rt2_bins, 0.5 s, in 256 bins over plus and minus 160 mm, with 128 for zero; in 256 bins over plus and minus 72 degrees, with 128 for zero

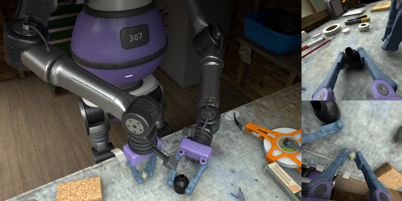R 612 -195 27, 0 0 -100, 15 -99 0, 18. L 683 -124 21, 53 -79 -31, -83 -56 0, 32. Camera 990 -374 618, -69 36 -63, 47 88 0

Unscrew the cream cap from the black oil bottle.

0 128 128 118 128 128 128 154 128 128 128 128 128 128 98
